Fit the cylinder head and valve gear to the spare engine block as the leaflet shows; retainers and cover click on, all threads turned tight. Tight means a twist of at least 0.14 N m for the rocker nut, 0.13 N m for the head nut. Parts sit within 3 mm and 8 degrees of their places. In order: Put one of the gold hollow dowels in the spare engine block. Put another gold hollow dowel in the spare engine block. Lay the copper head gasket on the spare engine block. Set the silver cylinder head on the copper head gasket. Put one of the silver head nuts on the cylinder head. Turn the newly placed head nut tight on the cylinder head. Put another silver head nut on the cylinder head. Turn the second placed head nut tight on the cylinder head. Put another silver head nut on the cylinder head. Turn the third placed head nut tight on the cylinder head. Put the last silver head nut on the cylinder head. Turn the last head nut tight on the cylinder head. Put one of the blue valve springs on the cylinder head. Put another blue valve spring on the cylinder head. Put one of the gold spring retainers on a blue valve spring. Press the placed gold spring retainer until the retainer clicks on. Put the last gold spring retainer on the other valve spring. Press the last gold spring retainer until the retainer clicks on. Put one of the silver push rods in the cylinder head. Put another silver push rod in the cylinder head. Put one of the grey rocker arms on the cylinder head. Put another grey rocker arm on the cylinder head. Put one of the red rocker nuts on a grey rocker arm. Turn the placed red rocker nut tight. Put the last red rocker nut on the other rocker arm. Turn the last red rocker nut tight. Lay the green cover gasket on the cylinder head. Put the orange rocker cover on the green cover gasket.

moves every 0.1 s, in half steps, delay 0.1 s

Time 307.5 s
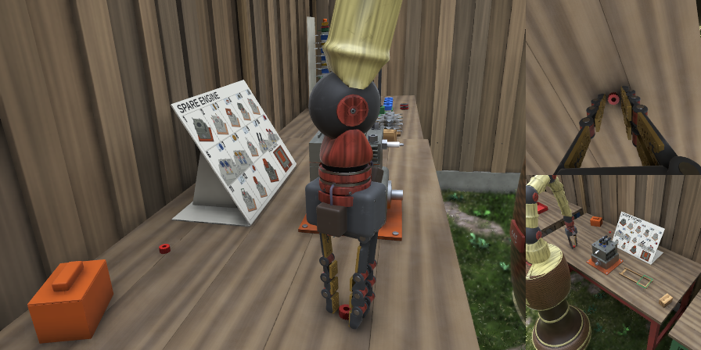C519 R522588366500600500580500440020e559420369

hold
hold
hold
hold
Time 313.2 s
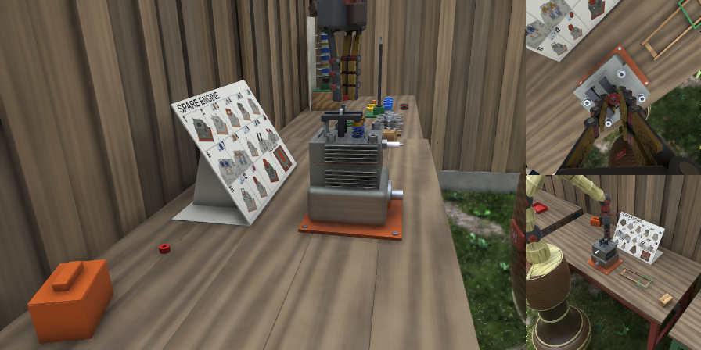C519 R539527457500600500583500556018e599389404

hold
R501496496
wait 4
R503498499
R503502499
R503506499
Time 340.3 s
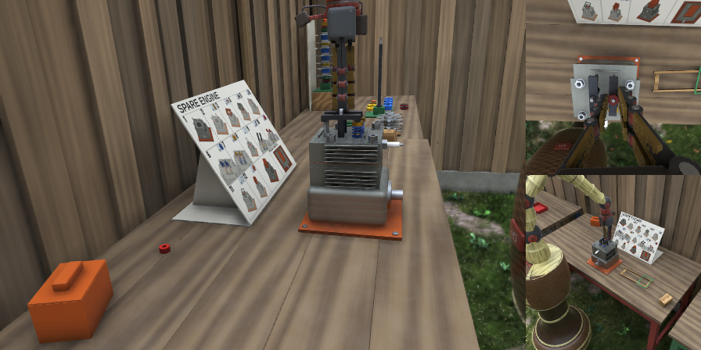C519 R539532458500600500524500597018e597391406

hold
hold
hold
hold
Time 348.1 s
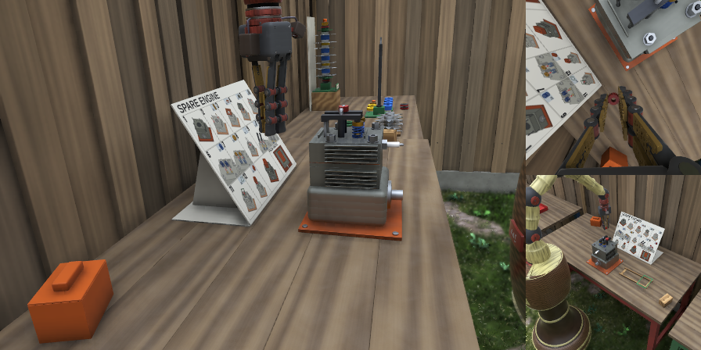C519 R503535438499600500572501430018e575401402

R607438533499426497500
R609444533501426498500
R604460531501430498500
R592480527501440498500
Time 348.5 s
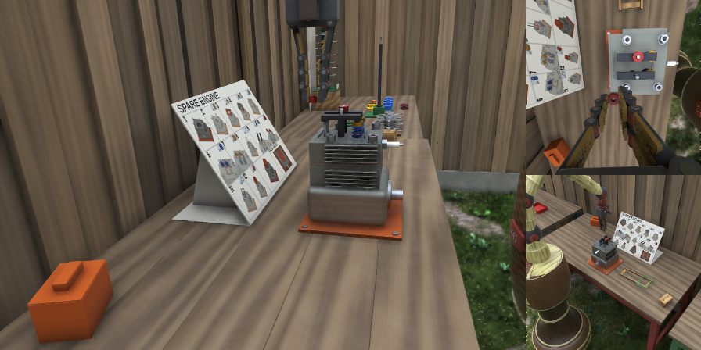C519 R526523445498600500597502477018e593390400

R561506518501456496500
R531524509501470496500
R509524503
R504514501500496500500
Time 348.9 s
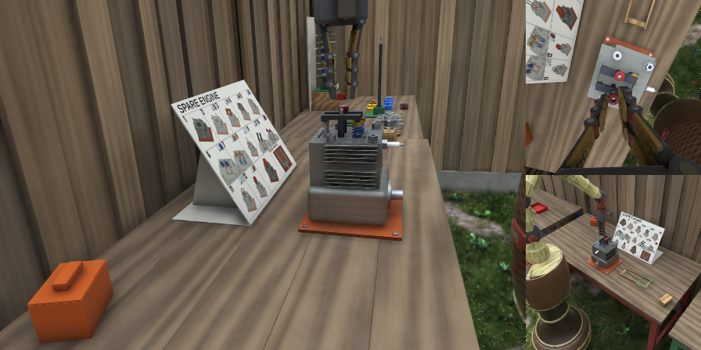C519 R537525449500600500600500507018e600388400

hold
R505498498
hold
hold
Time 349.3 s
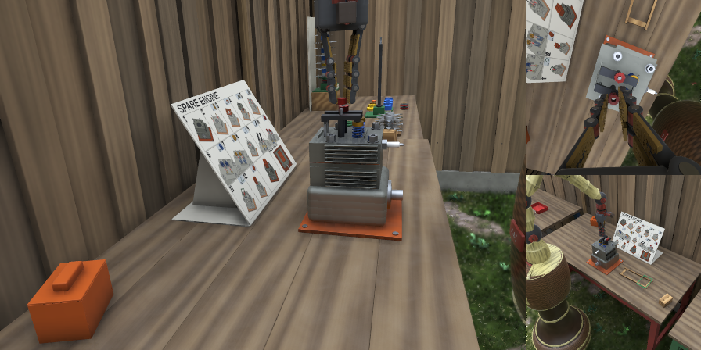C519 R537527449500600500600500508018e599388400

hold
hold
R501498498
hold
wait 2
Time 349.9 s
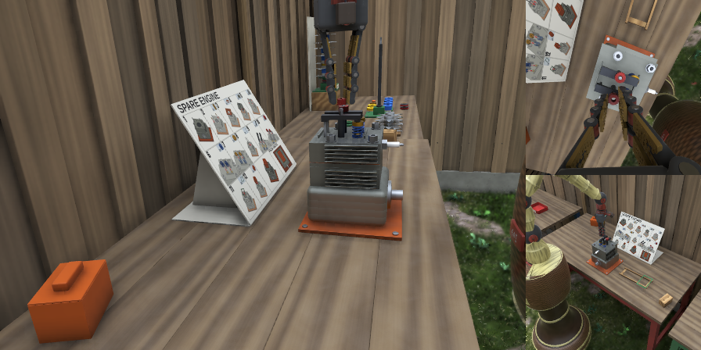C519 R536527449500600500600500507018e599388400

R501498498
R499500496
R501504496
R501508498
R503510499
R503510499
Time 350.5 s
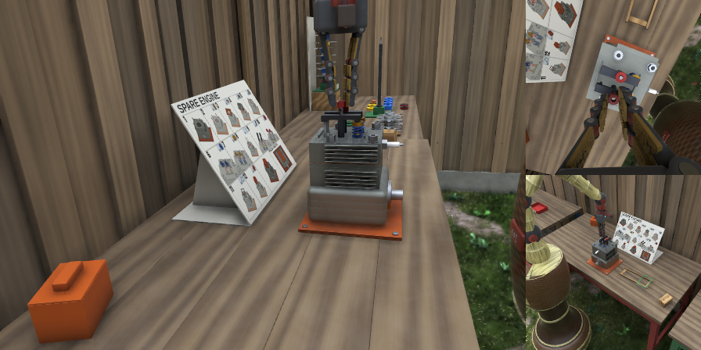C519 R536528448500600500600500507018e598389401

R503512499
R503516499
R503518499
hold
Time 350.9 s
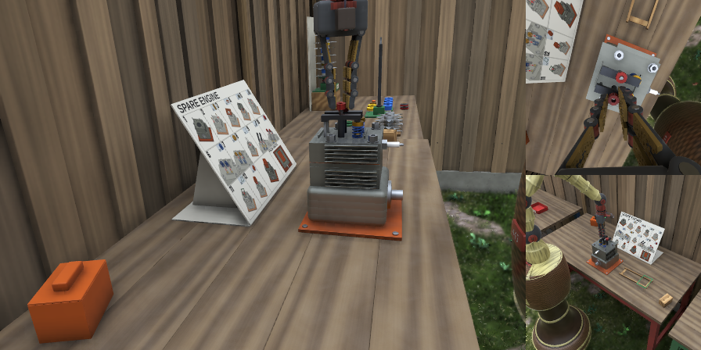C519 R536530448500600500600500507018e597390402

hold
hold
R501498498500544500500
R501498498500590500500
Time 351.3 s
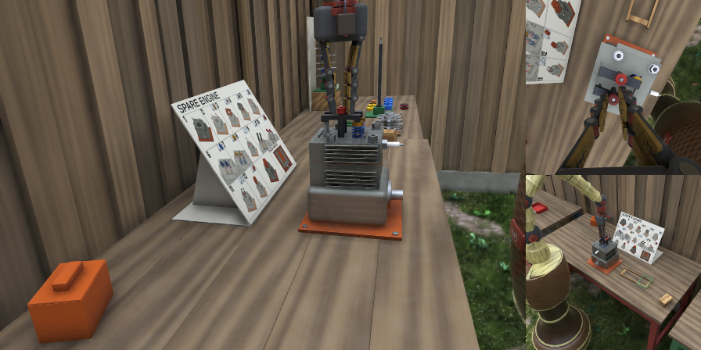C519 R536532449500600500600500507018e597390402

R501498498500608500500
R501498498500608500500
R501496498500608500500
R501496498500610500500
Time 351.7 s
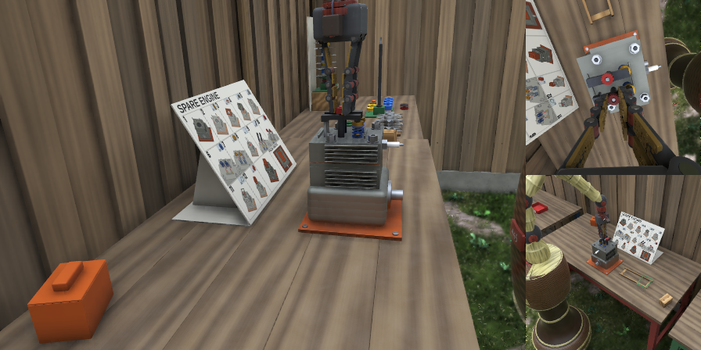C519 R536532449500600500580500440018e597390402

R501496498500610500500
R501496496500608500500
R499496496500608500500
R499498497501610498500
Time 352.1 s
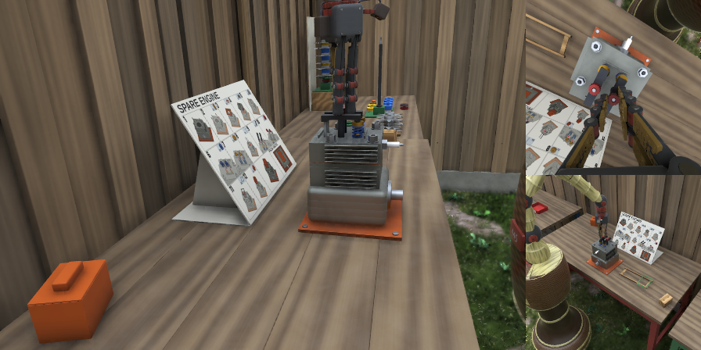C519 R536532449500600500512500401018e597390402

R499498497500610500500
R499498497502610501500
R499498497502610501500
R499498497500608500500
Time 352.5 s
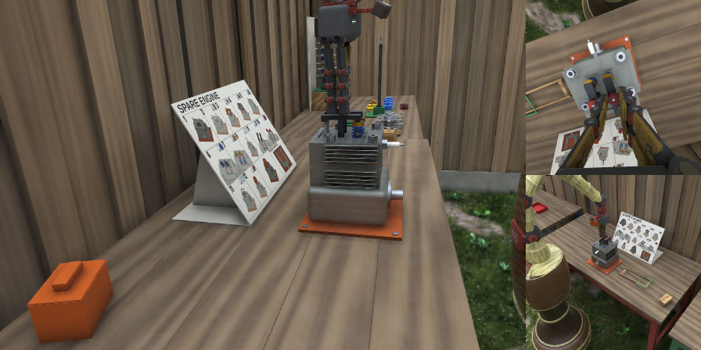C519 R537532449500600500429500430018e596390402

R499496497500608500500
R499496497502610501500
R499496497502610501500
R499496497502608501500
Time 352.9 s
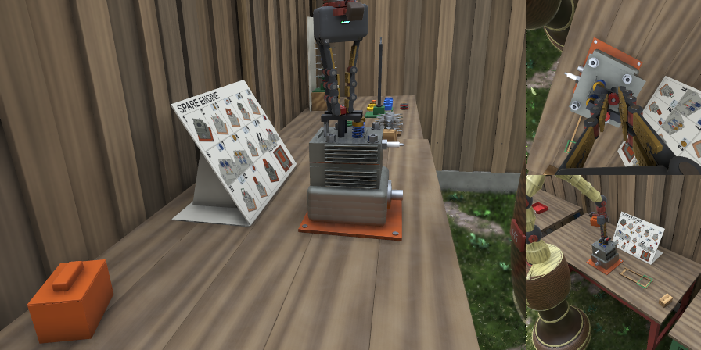C519 R537532449500600500400500492018e596390402

R499496497500608500500
R499496497500602500510
R499496497500566500507
hold
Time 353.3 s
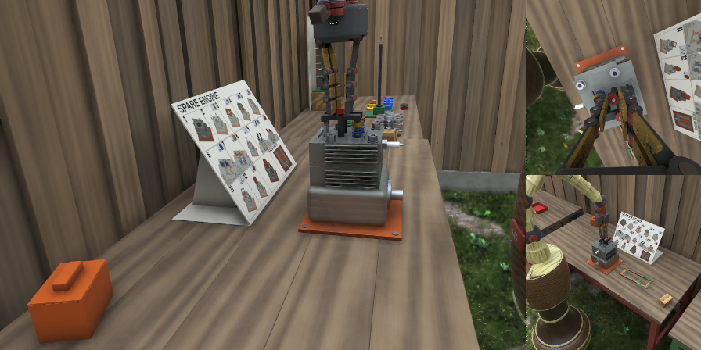C519 R537532448500600500424500565018e596390402

hold
hold
hold
hold
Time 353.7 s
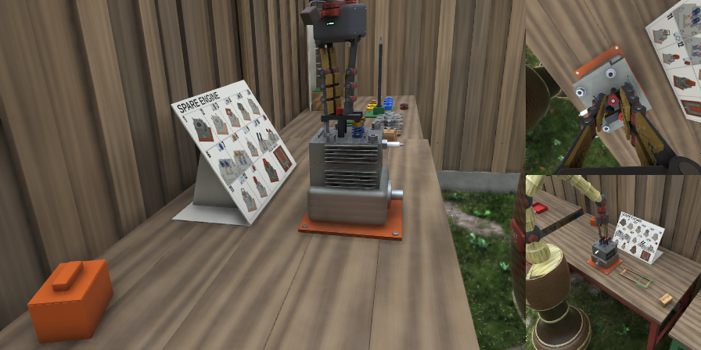C519 R536532448500600500431501572025e596390402

R504486499
R503476499502494501500
R503480499500454500500
R503492499500410500500
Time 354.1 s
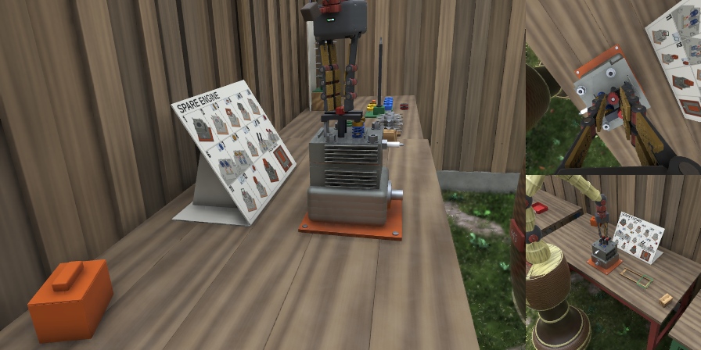C519 R536529448500600500430500571025e598389401

R502498501500390500500
R500498500500386500500
R503498499500386500500
R503496499499386502500
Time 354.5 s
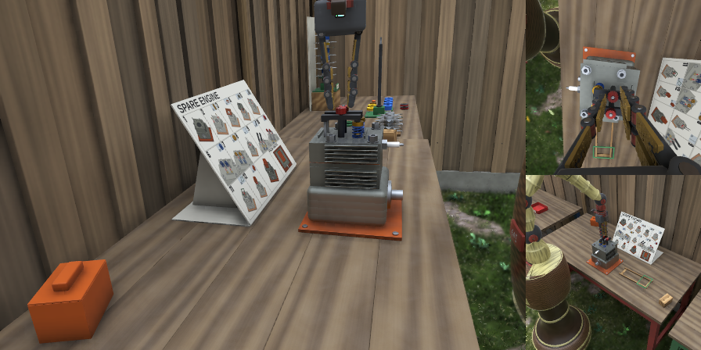C519 R536529448500600500400500505025e598389401

R503496499498386499500
R503498499500386500500
R501498498500386500500
R503496499500386500500
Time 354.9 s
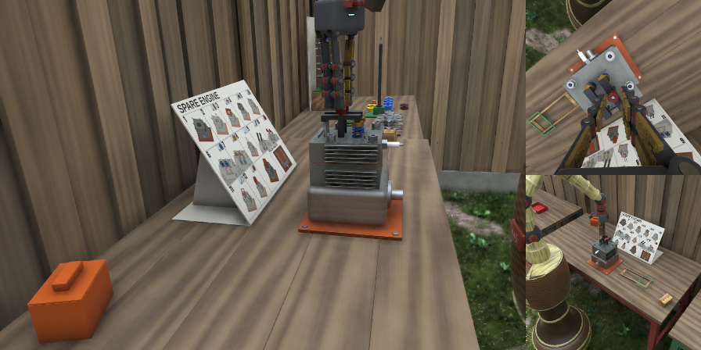C519 R536529448500600500439500421025e598389401

R502496501500386500500
R502498501500386500500
R501498498500386500500
R501498498500386500500
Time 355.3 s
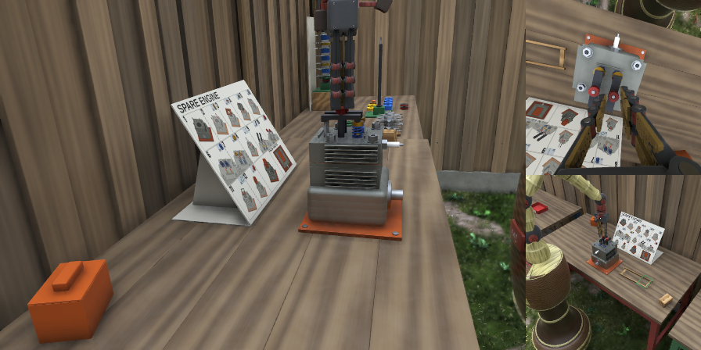C519 R536529449500600500509500400025e598389401

R503496499499386502500
R503498499499386502500
R503508499500386500500
R501518498500392500484
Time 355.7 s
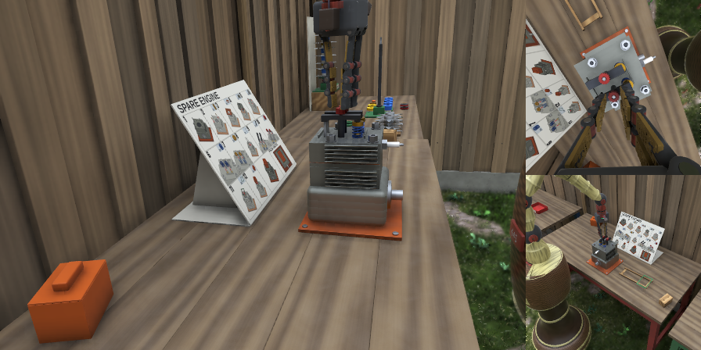C519 R536529449499600500581500441025e598389401

R501514498500432500500
R503502499500476500500
R503496499
hold
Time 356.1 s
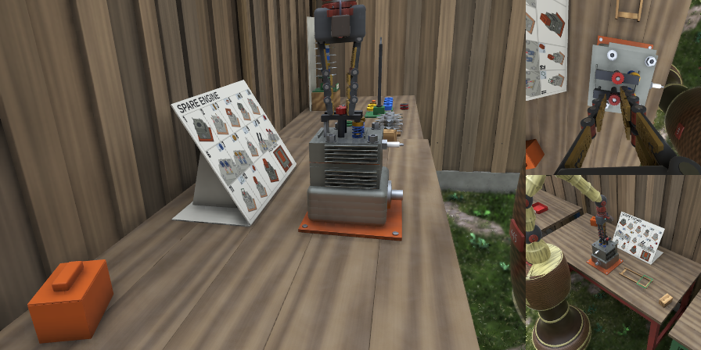C519 R536532448500600500599500489025e596390402

hold
hold
hold
hold
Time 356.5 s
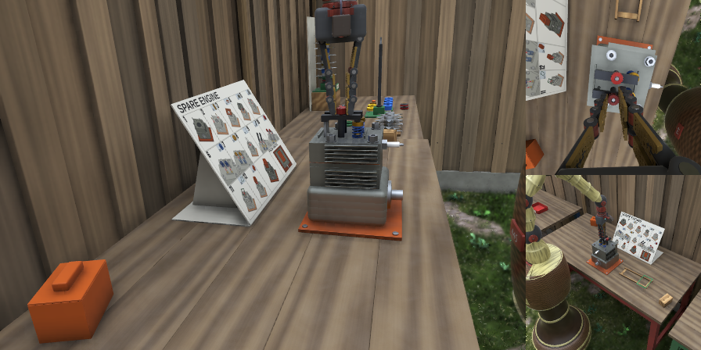C519 R536532448500600500599500489019e596390402

hold
R501496498500548500500
R501496498500594500500
R501496498502614501500
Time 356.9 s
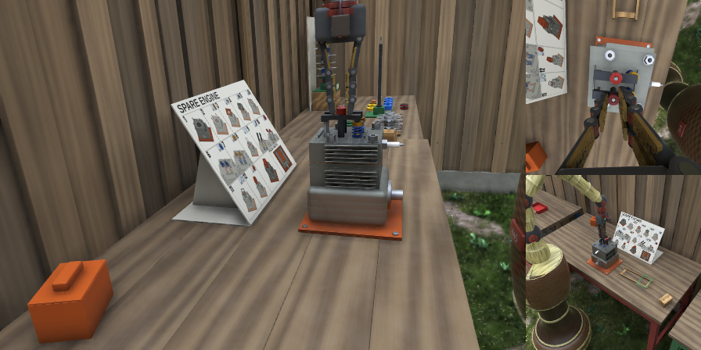C519 R536532449500600500597500476018e596390402

R501498498502616501500
R501498498500614500500
R501498498500614500500
R501496498500614500500
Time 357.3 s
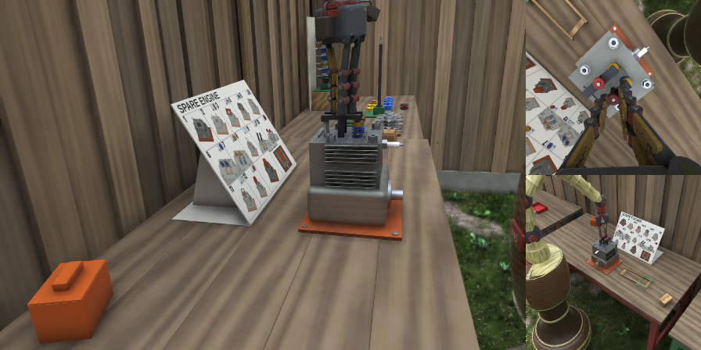C519 R536532449500600500546500411018e596390402

R501496498500614500500
R501496498500616500500
R501496498500616500500
R501496498500614500500
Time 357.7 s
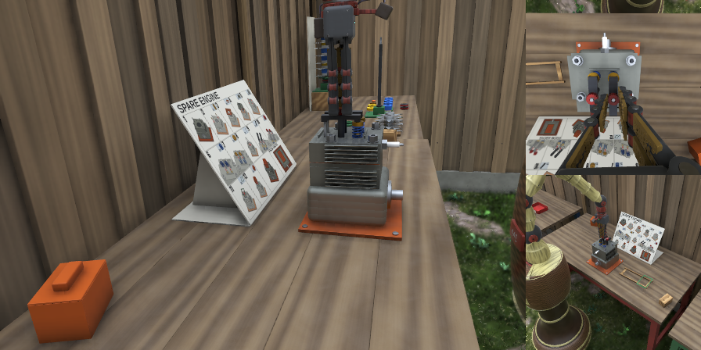C519 R536532449500600500463500407018e596390402

R501496498500614500500
R501496498501614498500
R501496496501614498500
R501498496502614501500
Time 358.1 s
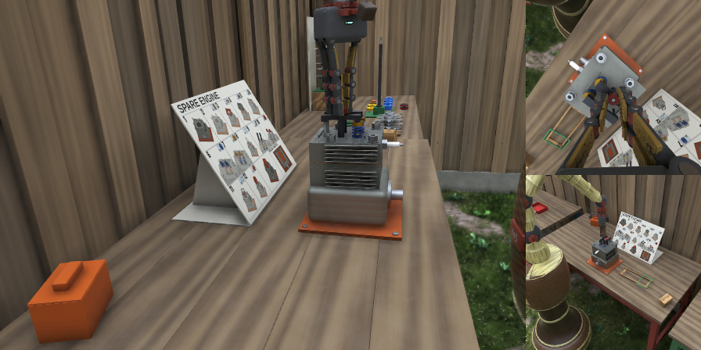C519 R536532449500600500406500467018e596390402

R501498496502614501500
R499498497500614500500
R499498497500608500510
R499498497500568500507
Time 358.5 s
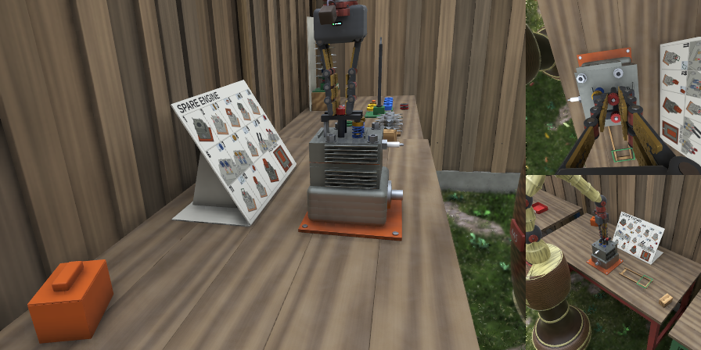C519 R537532449500600500418500557018e596390402

R499496497500524500500
hold
hold
hold
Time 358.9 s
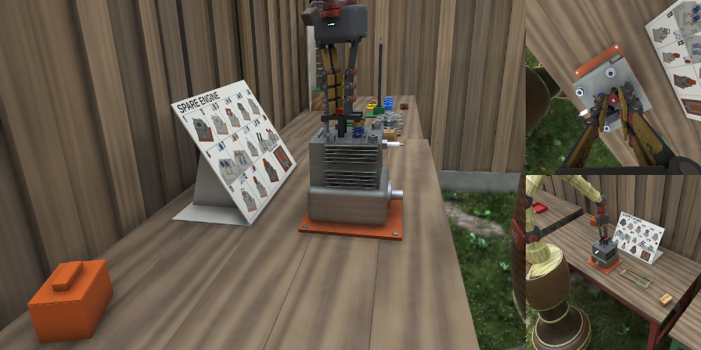C519 R536532449500600500432500573021e596390402

R505496498
R505486498
R503476499500492500500
R502480501500452500500
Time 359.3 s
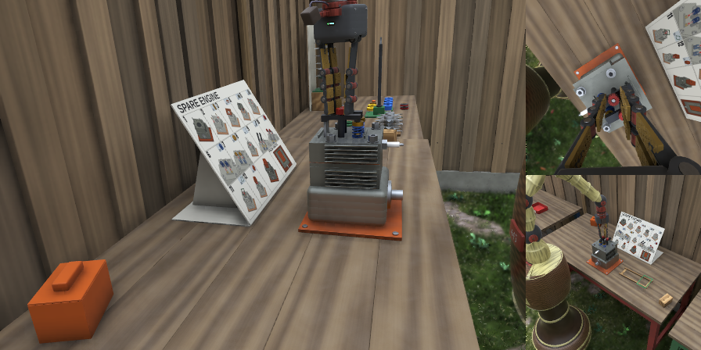C519 R536531448500600500431500573025e597390402

R503492499500410500500
R501498498500390500500
R501496498500386500500
R502496501499386502500
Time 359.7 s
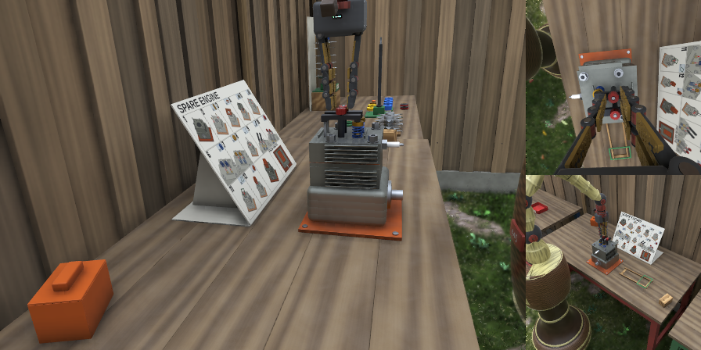C519 R536529448500600500403500525025e598389401

R503496499497386501500
R503498499500386500500
R502498501500386500500
R503496499500386500500
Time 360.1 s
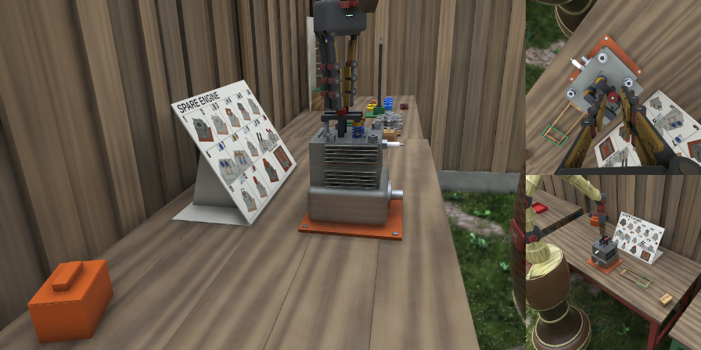C519 R536529448500600500424500435025e598389401

R503496499500386500500
R503496499500386500500
R500498500500386500500
R500498500499386502500
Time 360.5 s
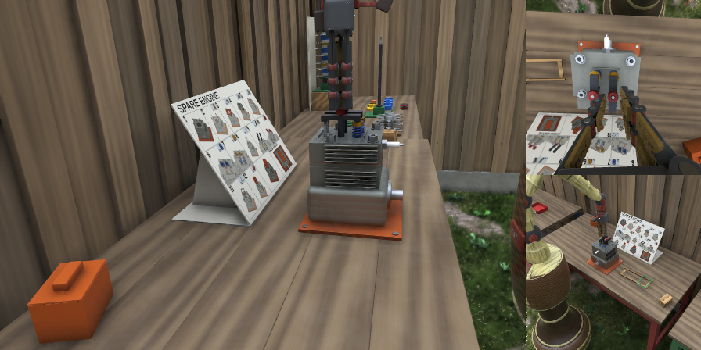C519 R536529448500600500498500400025e598389401

R501496498499386502500
R503496499500386500500
R503498499500386500500
R503508499500386500500
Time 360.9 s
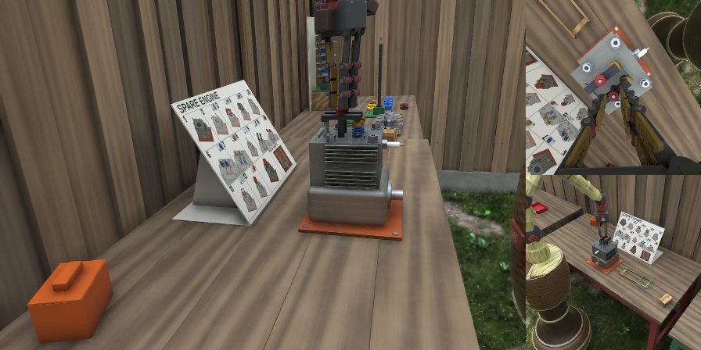C519 R536529448500600500567500425025e598389401

R501516498500394500484
R501514498500432500500
hold
hold
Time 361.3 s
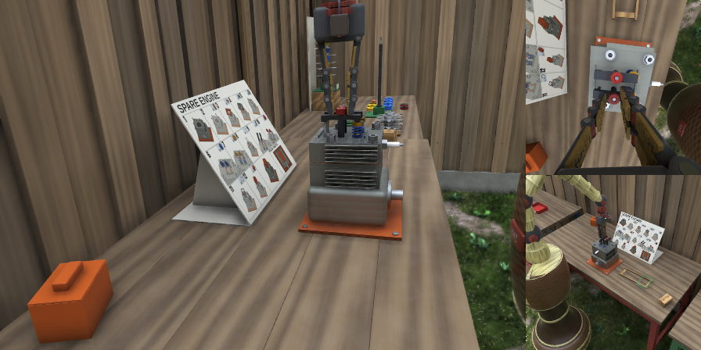C519 R536532448501600500599499487025e596390402

hold
hold
hold
hold
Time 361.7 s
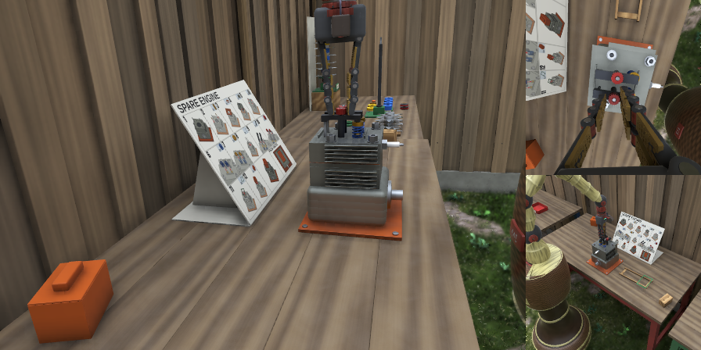C519 R536532448500600500599500488025e596390402

hold
hold
hold
hold
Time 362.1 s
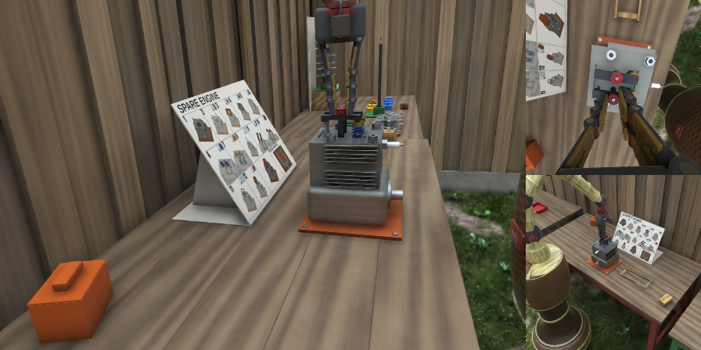C519 R536532448501600500599499488018e596390402

hold
hold
R500496500499546502500
R500496500502594501500
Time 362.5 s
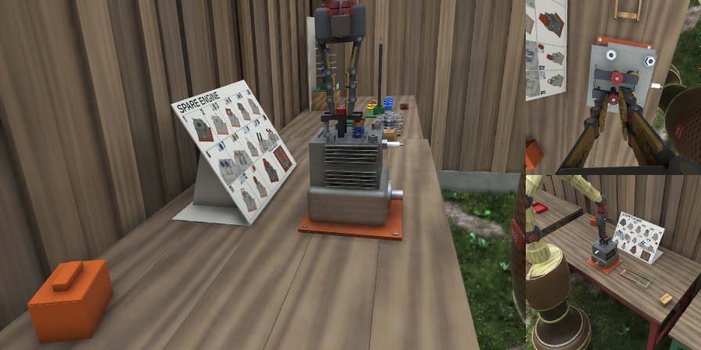C519 R536532448501600500599499484018e596390402

R500496500502614501500
R501496498502614501500
R501496498500614500500
R501496498500614500500
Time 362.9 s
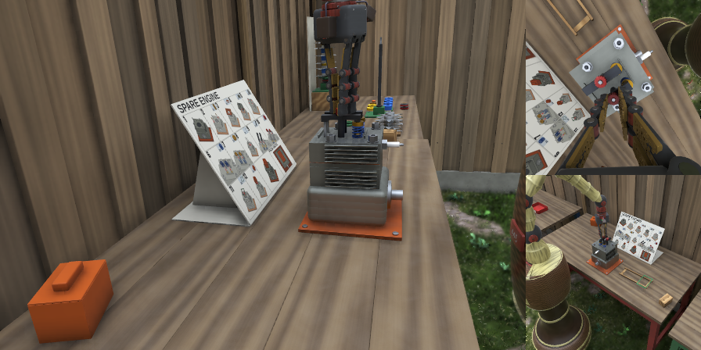C519 R536532449501600500546500411018e596390402

R503496499502616501500
R503496499502616501500
R501496498502614501500
R501496498500614500500
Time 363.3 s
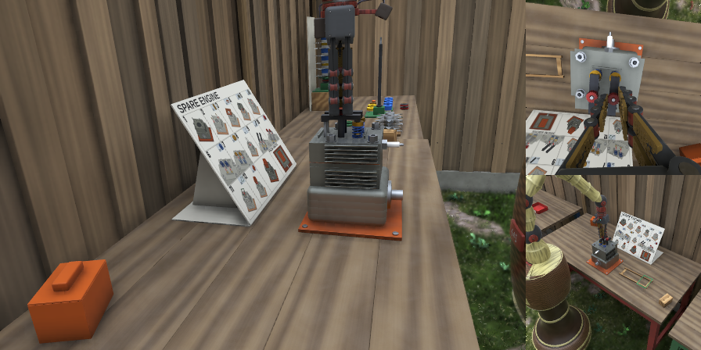C519 R536532449500600500473500404018e596390402

R501496496500614500500
R501496496502614501500
R501496496502614501500
R501496496500614500500
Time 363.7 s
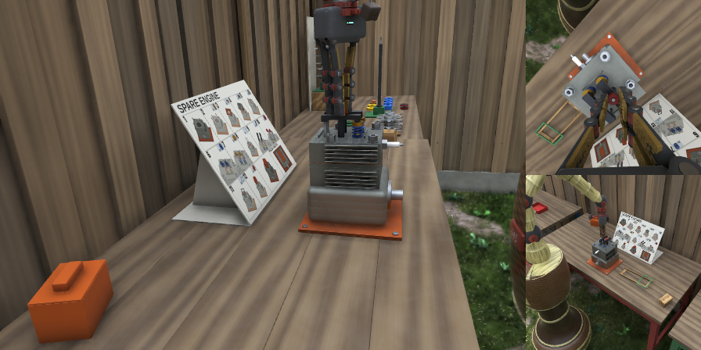C519 R536532449500600500410500457018e596390402

R501496496500614500500
R499496496500614500500
R499496496500614500500
R499496496500608500510
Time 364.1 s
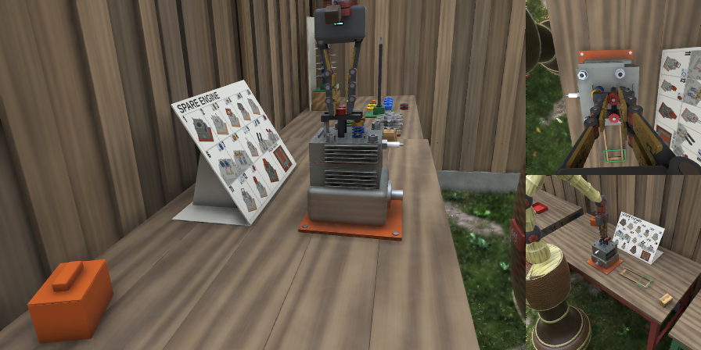C519 R537532449500600500408500539018e596390402

R499496496500568500507
R499496497500524500500
hold
hold
